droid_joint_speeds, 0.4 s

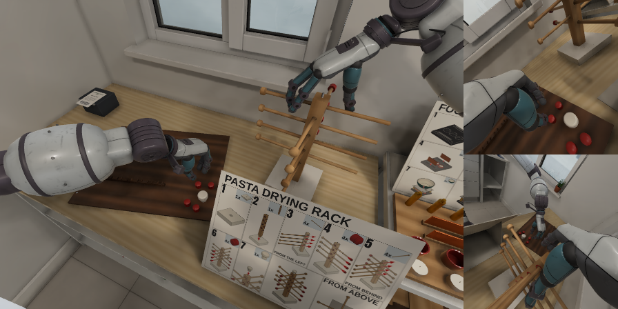R joints 94 34 -57 90 103 -89 -50, 710 -58 344, -1 0 -100, -24 97 0, 119, tips 21 -14 152, 30 130 153, 6 130 155. L joints 54 66 -52 122 43 -55 36, 603 266 86, 0 0 -100, -94 35 0, 22, tips 22 -37 153, 33 -79 154, 9 -79 154. Torso joints 483. Base. Head 17 48. Camera 190 23 685, 64 19 -74, 29 -96 0

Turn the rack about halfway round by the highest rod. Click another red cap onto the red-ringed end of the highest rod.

[-0.01, 0.00, 0.00, 0.01, -0.01, 0.00, 0.00, 0.00, 0.000, 0.000, 0.000, 0.000, 0.000, 0.000, 0.000, 0.000, 0.000, -0.06, -0.02, -0.02, -0.05, -0.05, 0.09, -0.03, 0.82, 0.000, 0.000, 0.000, 0.000, 0.000, 0.000, 0.000, 0.000, 0.000, 0.000, 0.000, 0.000, 0.000, 0.00, 0.00]
